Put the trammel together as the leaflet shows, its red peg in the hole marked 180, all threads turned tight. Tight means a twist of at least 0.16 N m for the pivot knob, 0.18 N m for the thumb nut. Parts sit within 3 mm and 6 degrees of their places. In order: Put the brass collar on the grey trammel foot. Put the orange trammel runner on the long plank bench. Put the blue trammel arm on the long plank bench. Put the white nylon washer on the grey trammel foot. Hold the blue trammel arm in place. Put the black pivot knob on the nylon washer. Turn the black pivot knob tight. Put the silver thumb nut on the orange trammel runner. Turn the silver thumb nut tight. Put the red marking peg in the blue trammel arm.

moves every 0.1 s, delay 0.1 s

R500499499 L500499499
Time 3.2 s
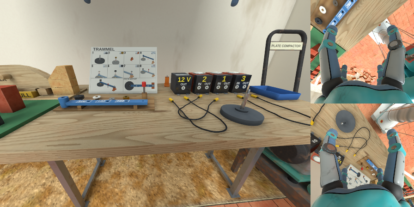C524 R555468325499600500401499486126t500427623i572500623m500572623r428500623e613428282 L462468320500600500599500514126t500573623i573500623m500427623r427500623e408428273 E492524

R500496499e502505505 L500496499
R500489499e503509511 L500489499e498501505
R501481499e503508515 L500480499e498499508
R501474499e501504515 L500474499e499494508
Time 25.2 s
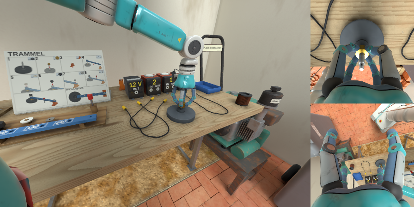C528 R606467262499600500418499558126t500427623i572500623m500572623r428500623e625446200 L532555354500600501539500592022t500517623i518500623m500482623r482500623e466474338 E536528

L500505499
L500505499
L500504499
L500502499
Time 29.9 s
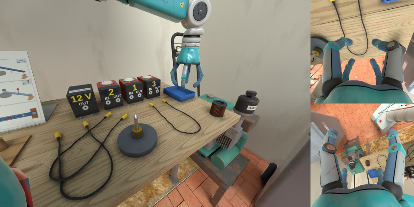C529 R606467262499600500418499558126t500427623i572500623m500572623r428500623e624446199 L532533354500600500539500592062t500537623i538500623m500463623r463500623e462462338 E536528

B538496505
B526496512
B513495518
hold
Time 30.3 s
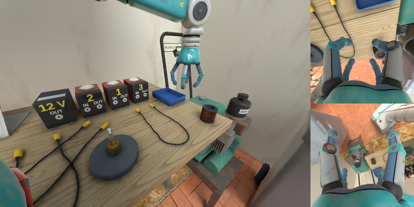C529 R606467262499600500418499558126t500427623i572500623m500572623r428500623e624446199 L532533354500600500539500592062t500537623i538500623m500463623r463500623e462462338 E536528

hold
hold
hold
hold
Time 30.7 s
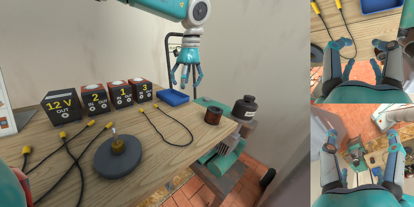C528 R606467262499600500418499558126t500427623i572500623m500572623r428500623e625446200 L532532354500600501539500592062t500537623i538500623m500463623r463500623e462462339 E536528

hold
hold
hold
hold
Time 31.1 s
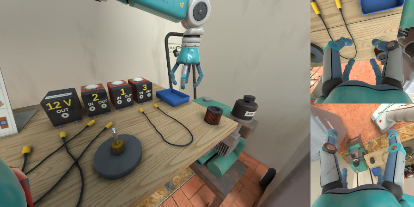C528 R606467262499600500418499558126t500427623i572500623m500572623r428500623e625446200 L532532354500600501539500592062t500537623i538500623m500463623r463500623e462462339 E536528

L490498501 B500500500
L479495503
L464493506
L452492508
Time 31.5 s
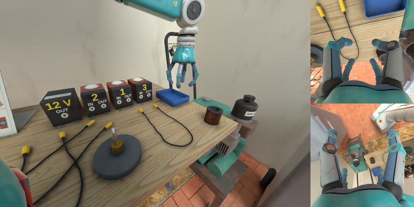C528 R606467262499600500418499558126t500427623i572500623m500572623r428500623e625446200 L524531356500600501539499592062t500537623i538500623m500463623r463500623e454460340 E536528

L444490508
L441490508
L440490508
L439490509
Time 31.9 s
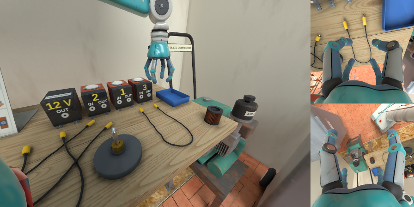C528 R606467262499600500418499558126t500427623i572500623m500572623r428500623e625446200 L499528360500600500539499592062t500537623i538500623m500463623r463500623e430456340 E536528

L439489509500497500500
L440490508500493500500
L440490508500488501500e455491480
L440490509500484501500e457491477
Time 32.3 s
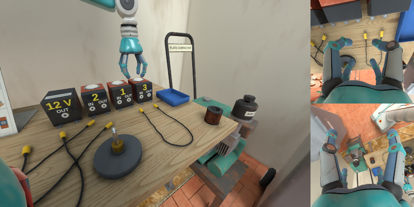C528 R606467262499600500418499558126t500427623i572500623m500572623r428500623e625446200 L473524364500600501530499596062t500537623i538500623m500463623r463500623e409452333 E536528

L440490509500482500500
L440491508499481500500
L439491508499481500500
L439492509500481501500
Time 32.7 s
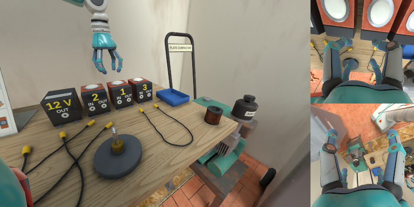C528 R606467262499600500418499558126t500427623i572500623m500572623r428500623e625446200 L447520367501600500502500600062t500537623i538500623m500463623r463500623e392451321 E536528

L440493509500481501500
L440495509500481500500
L439496509500481500500
L439497508500482500500
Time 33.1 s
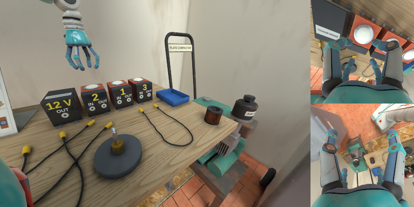C528 R606467262499600500418499558126t500427623i572500623m500572623r428500623e625446200 L421518371500600500474500597062t500537623i538500623m500463623r463500623e382450311 E536528

L440499508500485500500
L440502509500489501500
L440505509500494501500
L441510509500498500500
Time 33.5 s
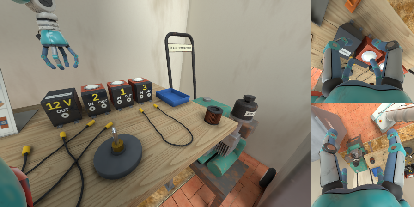C528 R606467262499600500418499558126t500427623i572500623m500572623r428500623e625446200 L395519375500600500458500591062t500537623i538500623m500463623r463500623e378450306 E536528

L443517509
L448524508500500500500
L460532506
L472538504
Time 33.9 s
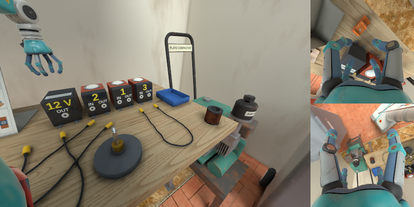C528 R606467262499600500418499558126t500427623i572500623m500572623r428500623e625446200 L373530378500600500458500591062t500537623i538500623m500463623r463500623e380453309 E536528

L486534502
L495525501
L499512500
hold
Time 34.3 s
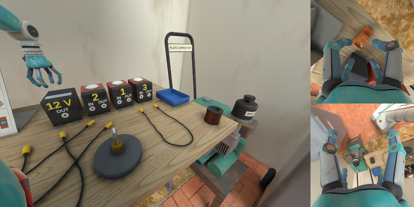C528 R606467262499600500418499558126t500427623i572500623m500572623r428500623e625446200 L369541379500600500458500591062t500537623i538500623m500463623r463500623e382457314 E536528

hold
hold
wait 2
L501499501
hold
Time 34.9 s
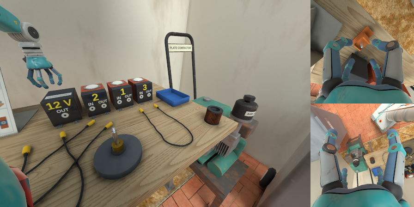C528 R606467262499600500418499558126t500427623i572500623m500572623r428500623e625446200 L369541379500600500458500591062t500537623i538500623m500463623r463500623e382457314 E536528

hold
hold
L500507498
L501517497500502500500
L501526497
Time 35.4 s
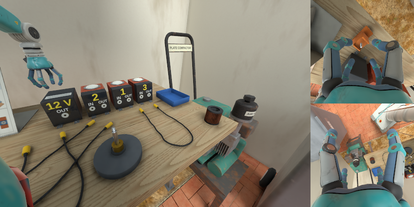C528 R606467262499600500418499558126t500427623i572500623m500572623r428500623e625446200 L370543379500600500458500591062t500537623i538500623m500463623r463500623e383458315 E536528

L500531498
L500529499
L500522500
L499511500
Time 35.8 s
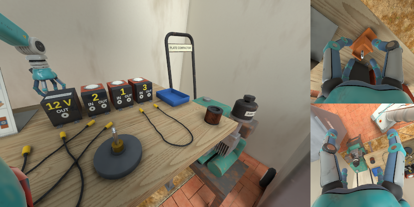C528 R606467262499600500418499558126t500427623i572500623m500572623r428500623e625446200 L370556378500600500459500591062t500537623i538500623m500463623r463500623e385463319 E536528

hold
hold
hold
L500499500t500495500i495500500m500505500r505500500
hold
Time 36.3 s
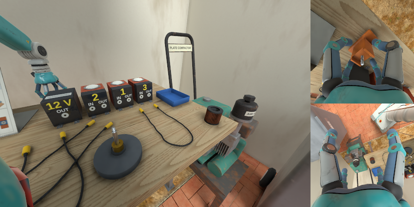C528 R606467262499600500418499558126t500427623i572500623m500572623r428500623e625446200 L370558378500600500459500591060t500536623i537500623m500463623r463500623e385464319 E536528

Lt500495500i495500500m500505500r505500500
Lt500495500i495500500m500505500r505500500
Lt500495500i495500500m500505500r505500500
Lt500495500i495500500m500505500r505500500
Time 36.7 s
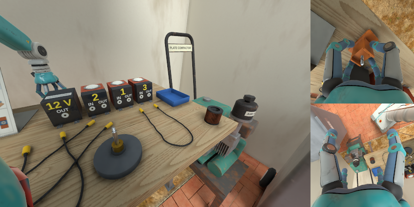C528 R606467262499600500418499558126t500427623i572500623m500572623r428500623e625446200 L370558378500600500459500591046t500529623i531500623m500470623r470500623e385464319 E536528

Lt500495500i495500500m500505500r505500500
Lt500495500i495500500m500505500r505500500
Lt500501500i495500500m500500499r505500500
Lt500501500i495500500r505500500
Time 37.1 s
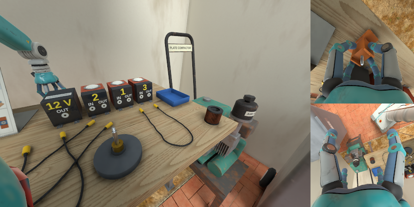C528 R606467262499600500418499558126t500427623i572500623m500572623r428500623e625446200 L370558378500600500459500591042t500527624i525500623m500472624r475500623e385464319 E536528

Li495500500r505500500
Li495500500r505500500
Li495500500m500499501r505500500
Li497500500r501500500
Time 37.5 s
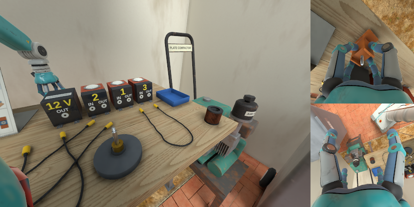C528 R606467262499600500418499558126t500427623i572500623m500572623r428500623e625446200 L370558378500600500459500591044t500528624i520500624m500470623r479500624e385464319 E536528

Lt500490496i488500494m500511496r512500494
Lt500482492i477500486m500524490r523500487
Lt500477489i469500479m500531484r531500480
Lm500529485
L500494500i471500481
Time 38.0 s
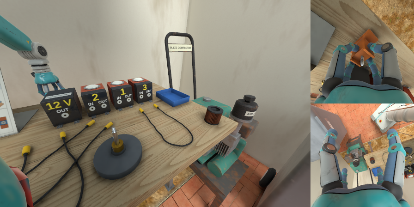C528 R606467262499600500418499558126t500427623i572500623m500572623r428500623e625446200 L370558378500600500459500591038t500525623i518500622m500474622r481500622e385464319 E536528

L500486500
L501472501
L502458504500500499500
L506449508
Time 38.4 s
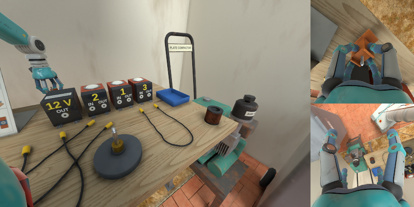C528 R606467262499600500418499558126t500427623i572500623m500572623r428500623e625446200 L370547379500600500459500591038t500525622i518500622m500474622r481500622e383459316 E536528

L512446510500501500500
L521448508500503500500
L530451503500504500500
L538459495500504500500
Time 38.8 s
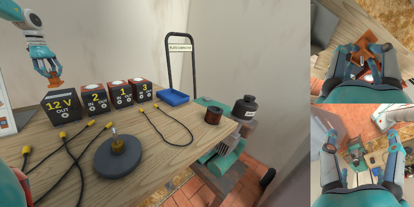C528 R606467262499600500418499558126t500427623i572500623m500572623r428500623e625446200 L379526382501600500463500593038t500525622i518500622m500474622r481500622e381453311 E536528

L544468486500505500500
L548476479500506500500
L550483475500505500500
L550488472499505500500
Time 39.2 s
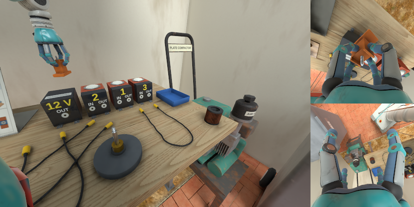C528 R606467262499600500418499558126t500427623i572500623m500572623r428500623e625446200 L399515374500600500470500595038t500525622i518500622m500474622r481500622e378449305 E536528

L549492470499505500500
L549496469500506500500
L550499469500506499500e499502500
L549503469500505499500
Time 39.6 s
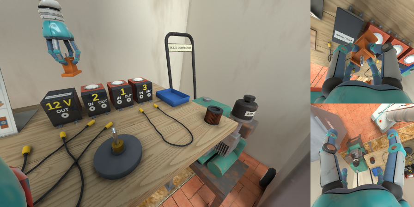C528 R606467262499600500418499558126t500427623i572500623m500572623r428500623e625446200 L420513361500600500478500597038t500525622i518500622m500474622r481500622e377449303 E536528

L549506469500505500500
L548510469499505500500
L548513470499506499500
L546517472500505499500
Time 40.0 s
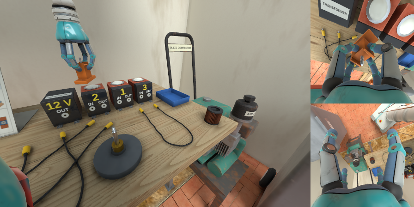C528 R606467262499600500418499558126t500427623i572500623m500572623r428500623e625446200 L442518348500600500485500599038t500525622i518500622m500474622r481500622e381449309 E536528

L545522473500504500500
L544526474500503500500
L543530475500502499500e533509533
L540532477500501499500e536511532
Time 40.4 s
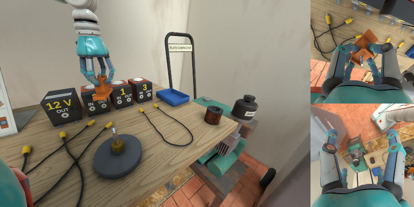C528 R606467262499600500418499558126t500427623i572500623m500572623r428500623e625446200 L461530337500600500490500600038t500525622i518500622m500474622r481500622e392453323 E536528

L536531480e539515530
L529527483e534516524
L521519489
L511511493
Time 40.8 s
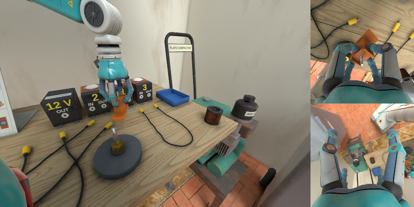C528 R606467262499600500418499558126t500427623i572500623m500572623r428500623e625446200 L474542329500600500491500600038t500525622i518500622m500474622r481500622e406459333 E536528

L504503497
hold
hold
hold
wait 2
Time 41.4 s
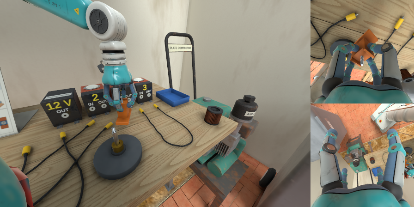C528 R606467262499600500418499558126t500427623i572500623m500572623r428500623e625446200 L475543329500600500491500600038t500525622i518500622m500474622r481500622e408460334 E536528

hold
L499499500
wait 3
B498500503
B491500513
B481500529
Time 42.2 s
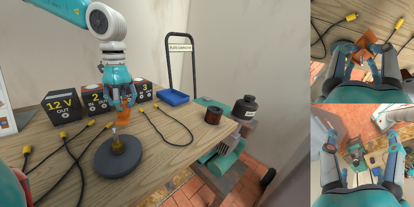C529 R606467262499600500418499558126t500427623i572500623m500572623r428500623e625446199 L475543329500600500491500600038t500525622i518500622m500474622r481500622e407460333 E536528

L497497497 B470500544
R496497497 L496497496 B462500556
B457501568
B453502578
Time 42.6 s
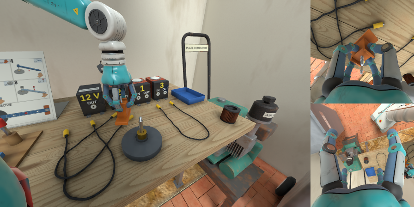C528 R606467263499600500418499558126t500427623i572500623m500572623r428500623e625446201 L474543329500600500491500600038t500525622i518500622m500474622r481500622e407460334 E536528

R500499501 B451502587
L499498499 B451502594
B453503595
Lt500478489i472500482 B458505588
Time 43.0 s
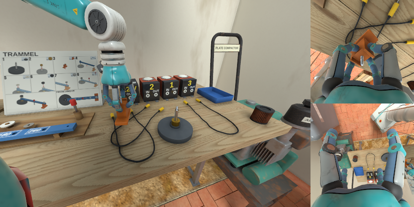C528 R606467263499600500418499558126t500427623i572500623m500572623r428500623e625446201 L474543329501600500491500600038t500525622i518500622m500474622r481500622e407460334 E536528

B466506581
B474507571
B484508556
L502499501
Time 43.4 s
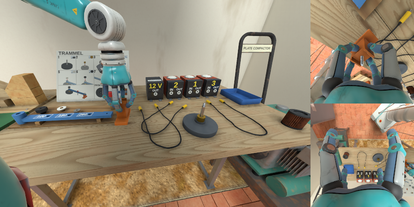C528 R606467263499600500418499558126t500427623i572500623m500572623r428500623e625446201 L474543329501600500491500600038t500525622i518500622m500474622r481500622e407460334 E536528

R501500501
L502499502
R502499496 L502497499
hold
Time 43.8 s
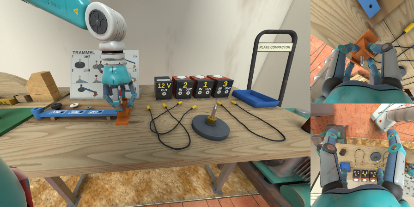C528 R606467262499600500418499558126t500427623i572500623m500572623r428500623e625446200 L474543329500600500491500600038t500525622i518500622m500474622r481500622e407460334 E536528

hold
L500499500
hold
hold
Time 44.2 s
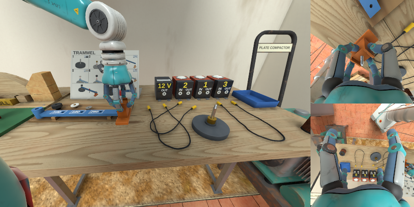C528 R606467262499600500418499558126t500427623i572500623m500572623r428500623e625446200 L475543329500600500491500600038t500525622i518500622m500474622r481500622e407460334 E536528

hold
L499504497 B500500500
L498510496
L497518493
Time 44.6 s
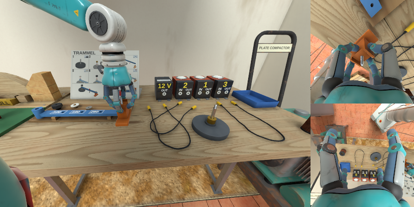C528 R606467262499600500418499558126t500427623i572500623m500572623r428500623e625446200 L474545328500600500491500600038t500525622i518500622m500474622r481500622e408461334 E536528

L497521491
L497519492
L497513495
L498506497
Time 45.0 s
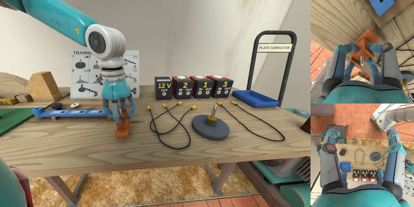C528 R606467262499600500418499558126t500427623i572500623m500572623r428500623e625446200 L473554325500600500491500600038t500525622i518500622m500474622r481500622e409466335 E536528

L499501498
hold
hold
hold
L500500500
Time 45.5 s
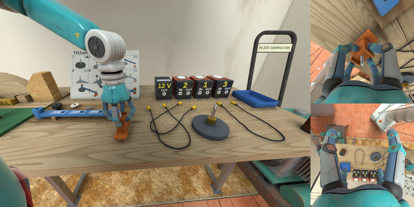C528 R606467262499600500418499558126t500427623i572500623m500572623r428500623e625446200 L473555325500600500491500600038t500525622i518500622m500474622r481500622e409466336 E536528

L500503500
L499504499
L499504499
L499503499
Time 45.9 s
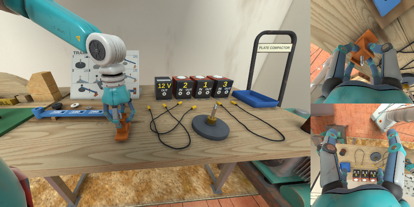C528 R606467262499600500418499558126t500427623i572500623m500572623r428500623e625446200 L473557325500600500491500600038t500525622i518500622m500474622r481500622e410468336 E536528

L500502499
L500501499
L500501499
L499501499
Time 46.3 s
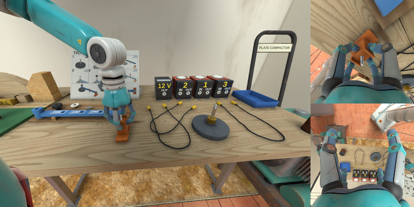C528 R606467262499600500418499558126t500427623i572500623m500572623r428500623e625446200 L473558325500600500491500600038t500525622i518500622m500474622r481500622e410469336 E536528

L499498499
hold
hold
hold
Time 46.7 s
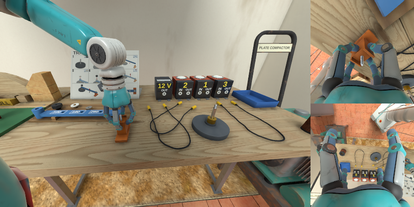C528 R606467262499600500418499558126t500427623i572500623m500572623r428500623e625446200 L473558325500600500491500600038t500525622i519500622m500474622r481500622e410468336 E536528

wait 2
L500498500t500482491i477500487m500524489r525500485
Lt500493497i491500496m500510497r510500496
Lt500501500i501500500m500499500r499500500
L500496499t500502500i502500500m500498500r498500500
L500489499t500503500i502500500m500497500r497500500
L499480499t500503500i503500500m500497500r497500500
L498468500t500511500i517500500m500489500r485500500
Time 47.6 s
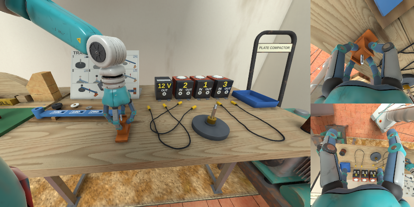C528 R606467262499600500418499558126t500427623i572500623m500572623r428500623e625446200 L473555325500600500491500600044t500528623i522500623m500471622r478500623e409466335 E536528

L496459502500501500500t500508500i516500500m500491500r485500500
L486454507500506501500t500506500m500495500
L475453513500513501500
L463460519500521501500
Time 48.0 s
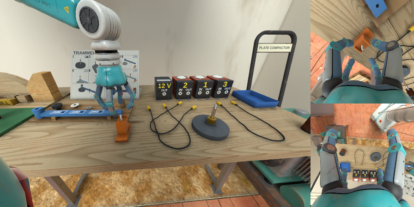C528 R606467262499600500418499558126t500427623i572500623m500572623r428500623e625446200 L469538327500600500497500600061t500537623i537500623m500462623r464500623e399456328 E536528

L454470523500527500500
L448482525499529500500
L446494524499530501500
L447507523500530501500
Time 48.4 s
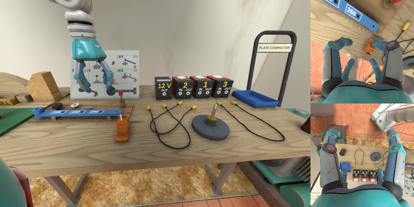C528 R606467262499600500418499558126t500427623i572500623m500572623r428500623e625446200 L450527337500600500534500594062t500538623i538500623m500462623r463500623e382451312 E536528

L450520522500529501500
L459532518500523500500
L471538513500516500500
L484534507501509500500
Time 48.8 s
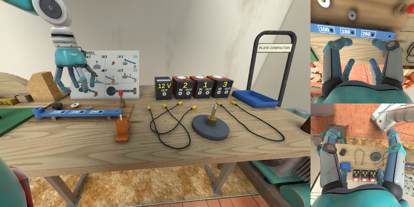C528 R606467262499600500418499558126t500427623i572500623m500572623r428500623e625446200 L430538346500600500566500575062t500538623i538500623m500462623r463500623e379451307 E536528

L494525502
L499512499
hold
hold
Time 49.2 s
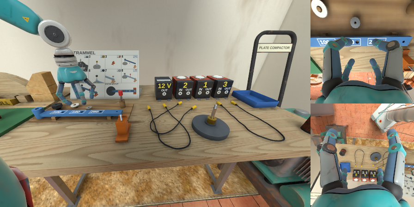C528 R606467262499600500418499558126t500427623i572500623m500572623r428500623e625446200 L427547347500600500570500572062t500538623i538500623m500462623r463500623e380452309 E536528

hold
L500506501
L499515501
L499524501499499500500
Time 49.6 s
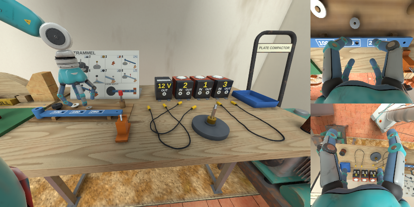C528 R606467262499600500418499558126t500427623i572500623m500572623r428500623e625446200 L427550348500600501570500572062t500538623i538500623m500462623r463500623e380453311 E536528

L499528500
L500525500
L500519499
L499509500
